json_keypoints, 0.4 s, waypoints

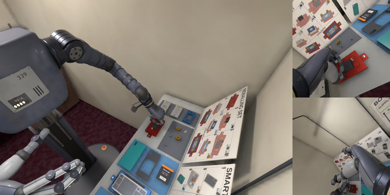R 431 -47 470, 3 100 0, 100 -3 -9, 96, tips 15 -12 123, 21 106 124, 4 106 125, -13 107 122, -28 104 102. L 412 380 25, 1 -1 -100, -100 -2 -1, 4, tips 18 -33 106, 19 -59 108, 7 -45 64, -10 -43 57, -22 -41 52. Camera 669 -42 739, -43 57 -70, 82 56 -5
{"right": {"points": [427.2, -166.9, 470.1, 372.9, -45.3, 475.1, 488.4, -48.6, 465.2], "thumb": [14.9, -12.0, 123.1], "index": [21.1, 105.7, 124.2], "middle": [3.9, 106.3, 125.3], "ring": [-12.5, 106.7, 121.6], "little": [-28.1, 104.4, 102.2]}, "left": {"points": [410.7, 380.3, 144.5, 400.2, 379.4, 24.4, 423.7, 379.8, 24.6], "thumb": [18.0, -33.2, 106.1], "index": [18.5, -58.9, 108.3], "middle": [6.6, -44.7, 64.3], "ring": [-9.8, -42.8, 57.1], "little": [-21.7, -40.6, 52.2]}}

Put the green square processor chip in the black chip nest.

{"right": {"points": [427.6, -166.6, 470.0, 373.3, -45.0, 475.0, 488.9, -48.4, 465.0]}, "left": {"points": [407.3, 381.9, 134.6, 397.7, 381.1, 14.5, 417.7, 382.0, 14.6], "thumb": [18.1, -36.2, 104.6], "index": [19.3, -54.1, 106.0], "middle": [6.6, -44.7, 64.2], "ring": [-9.9, -42.1, 57.3], "little": [-21.3, -40.3, 52.8]}}
